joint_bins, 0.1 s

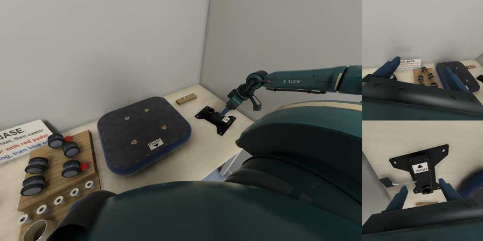R joints 47 103 -69 107 -84 48 -12, 365 -510 96, 33 8 -94, -26 97 -1, 80. L joints 44 78 18 116 -88 87 11, 400 389 515, 88 -25 -41, -30 -95 -7, 110. Torso joints 341. Base. Head -34 46. Camera 96 -44 519, 58 -38 -72, -55 -83 0

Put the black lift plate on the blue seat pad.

128 128 128 128 128 128 128 185 128 128 128 128 128 128 128 255 128 128 128 128 128 128
